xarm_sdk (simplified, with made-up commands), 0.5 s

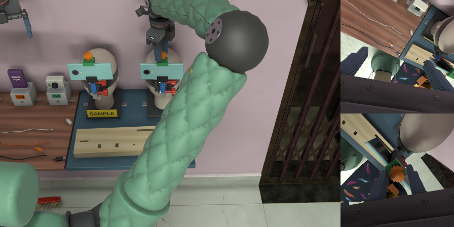R 639 -512 360, 2 -1 -100, 74 -68 2, 36. L 770 -43 437, 0 0 -100, 0 -100 0, 110. Camera -385 -261 1184, 66 -18 -73, -27 -96 -1
right.set_servo_cartesian([638.6, -511.6, 360.2, 178.6, -0.4, 47.5])
right.set_gripper_position(280)
left.set_servo_cartesian([770.2, -42.7, 436.8, -179.8, 0.1, 0.0])
left.set_gripper_position(850)

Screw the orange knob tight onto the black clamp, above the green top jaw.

right.set_servo_cartesian([638.4, -510.6, 360.1, 178.6, -0.1, 57.8])
right.set_gripper_position(284)
left.set_servo_cartesian([770.7, -42.1, 436.3, -179.8, 0.2, 0.0])
